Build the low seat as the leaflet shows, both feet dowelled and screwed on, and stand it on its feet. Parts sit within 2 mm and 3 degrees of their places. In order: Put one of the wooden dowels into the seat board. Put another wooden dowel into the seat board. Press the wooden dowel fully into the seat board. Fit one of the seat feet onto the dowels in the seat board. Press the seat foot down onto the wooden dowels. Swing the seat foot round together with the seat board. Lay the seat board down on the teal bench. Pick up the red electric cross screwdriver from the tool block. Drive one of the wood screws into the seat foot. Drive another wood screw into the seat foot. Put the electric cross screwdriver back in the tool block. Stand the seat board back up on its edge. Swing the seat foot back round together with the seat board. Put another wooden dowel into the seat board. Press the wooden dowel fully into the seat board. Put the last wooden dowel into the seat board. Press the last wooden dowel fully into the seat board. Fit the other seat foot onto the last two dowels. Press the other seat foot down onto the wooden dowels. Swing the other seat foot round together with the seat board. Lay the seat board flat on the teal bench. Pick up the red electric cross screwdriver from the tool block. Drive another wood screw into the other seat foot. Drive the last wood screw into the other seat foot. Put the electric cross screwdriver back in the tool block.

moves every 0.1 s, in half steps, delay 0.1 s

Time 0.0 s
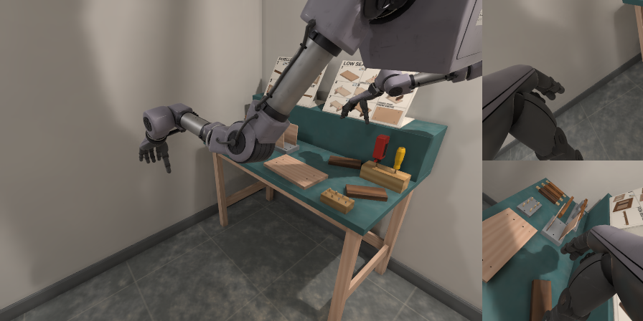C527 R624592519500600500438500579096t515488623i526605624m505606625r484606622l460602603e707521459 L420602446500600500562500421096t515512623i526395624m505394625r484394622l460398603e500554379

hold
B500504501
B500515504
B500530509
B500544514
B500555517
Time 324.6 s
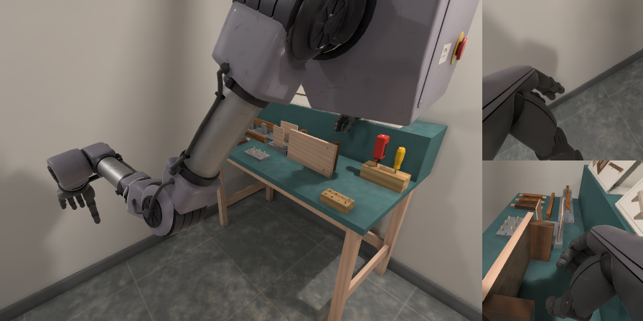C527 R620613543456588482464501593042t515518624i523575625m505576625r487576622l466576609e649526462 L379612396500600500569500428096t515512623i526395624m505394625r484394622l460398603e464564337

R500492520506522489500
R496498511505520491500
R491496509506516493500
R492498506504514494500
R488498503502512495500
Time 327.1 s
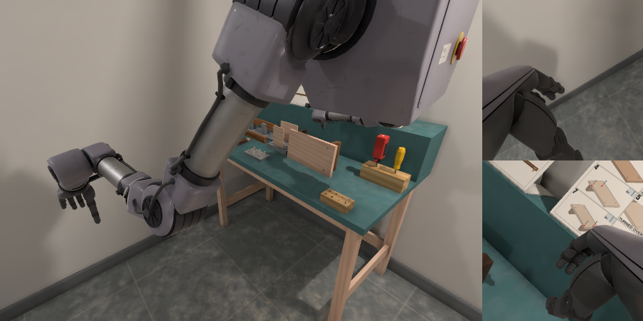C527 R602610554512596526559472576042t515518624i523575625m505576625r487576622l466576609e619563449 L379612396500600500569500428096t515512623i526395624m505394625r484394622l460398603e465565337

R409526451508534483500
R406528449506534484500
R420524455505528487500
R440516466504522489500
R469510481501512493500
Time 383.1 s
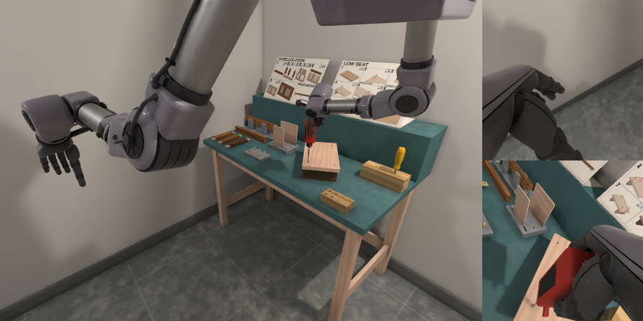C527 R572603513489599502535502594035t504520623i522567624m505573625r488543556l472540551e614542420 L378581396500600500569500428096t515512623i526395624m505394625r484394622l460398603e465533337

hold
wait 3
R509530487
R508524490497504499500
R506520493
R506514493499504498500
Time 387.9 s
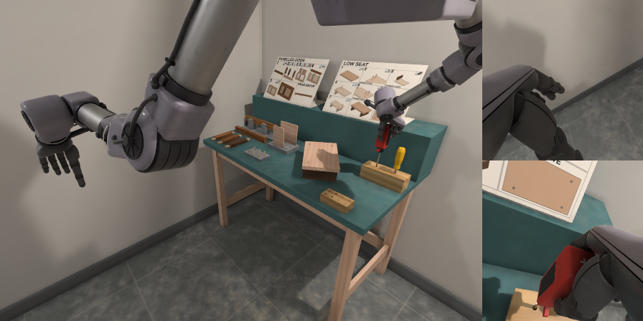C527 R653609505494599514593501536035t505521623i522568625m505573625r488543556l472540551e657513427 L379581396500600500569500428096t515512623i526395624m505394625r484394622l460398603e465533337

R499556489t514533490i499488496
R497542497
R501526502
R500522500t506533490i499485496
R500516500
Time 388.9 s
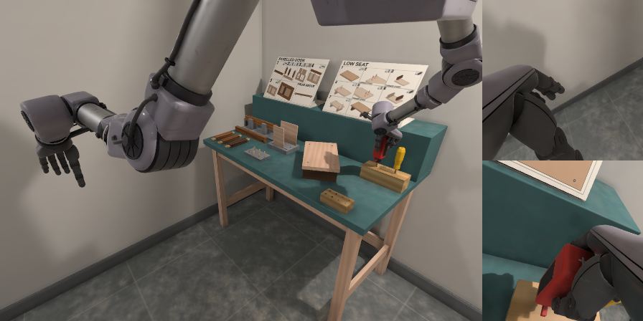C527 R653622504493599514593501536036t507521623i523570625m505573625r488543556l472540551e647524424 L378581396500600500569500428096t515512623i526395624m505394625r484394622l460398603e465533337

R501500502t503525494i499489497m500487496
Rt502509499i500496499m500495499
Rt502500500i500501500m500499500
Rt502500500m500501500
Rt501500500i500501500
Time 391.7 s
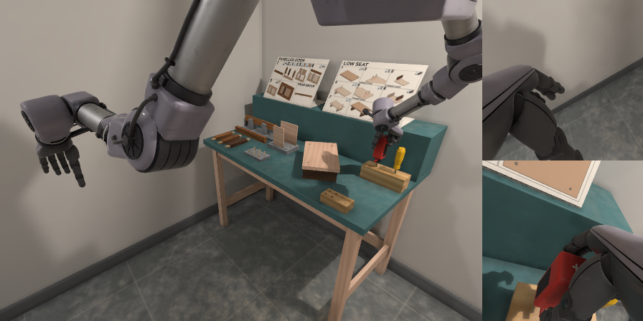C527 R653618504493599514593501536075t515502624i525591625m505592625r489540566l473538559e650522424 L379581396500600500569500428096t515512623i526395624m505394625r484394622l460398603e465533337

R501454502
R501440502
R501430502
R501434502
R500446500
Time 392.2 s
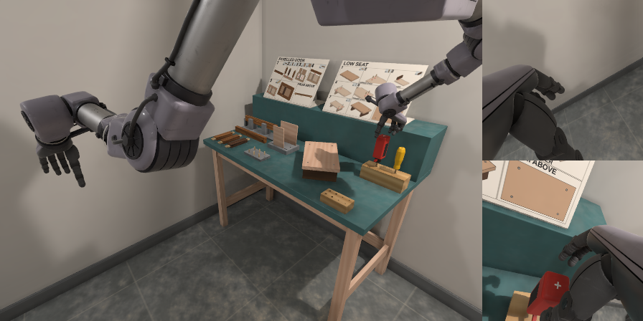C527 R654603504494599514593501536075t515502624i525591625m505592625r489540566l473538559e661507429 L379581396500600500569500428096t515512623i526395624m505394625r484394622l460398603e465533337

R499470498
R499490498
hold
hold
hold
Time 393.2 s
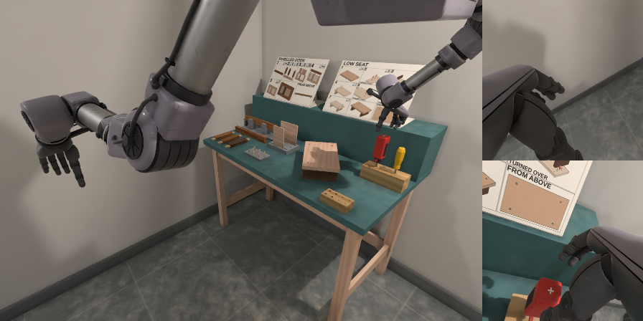C527 R653598504493599514593501536075t515502624i525591625m505592625r489540566l473538559e665496435 L379581396500600500569500428096t515512623i526395624m505394625r484394622l460398603e465533337

hold
hold
hold
hold
hold
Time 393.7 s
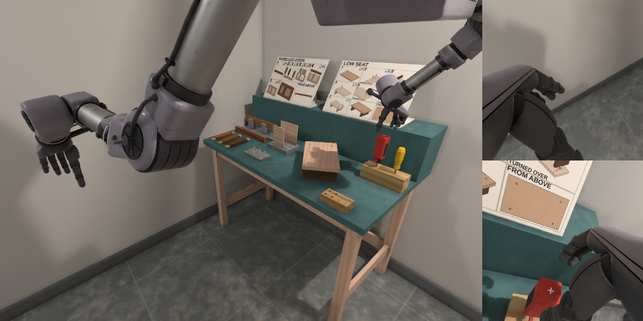C527 R653598504493599514593501536075t515502624i525591625m505592625r489540566l473538559e665496435 L379581396500600500569500428096t515512623i526395624m505394625r484394622l460398603e465533337

done
